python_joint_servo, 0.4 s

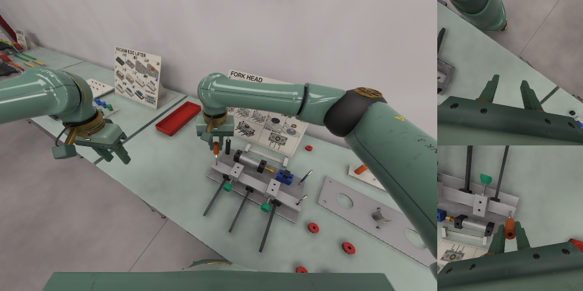R joints 92 9 -91 83 121 -108 110, 472 11 162, 1 -1 -100, 0 100 -1, 21. L joints 107 67 -101 123 128 -106 80, 388 301 204, -1 0 -100, 15 99 0, 46. Torso joints 369. Base. Head 0 49. Camera 134 1 553, 66 0 -75, 0 -100 0
right.servo_j([1.608, 0.148, -1.583, 1.457, 2.105, -1.879, 1.912])
right.gripper.move(0.021)
left.servo_j([1.875, 1.173, -1.767, 2.141, 2.229, -1.857, 1.398])
left.gripper.move(0.046)
torso.move(0.369)
base.move(0.000, 0.000, 0.000)
head.move(0.003, 0.851)

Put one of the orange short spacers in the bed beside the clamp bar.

right.servo_j([1.590, 0.148, -1.588, 1.455, 2.082, -1.865, 1.904])
right.gripper.move(0.000)
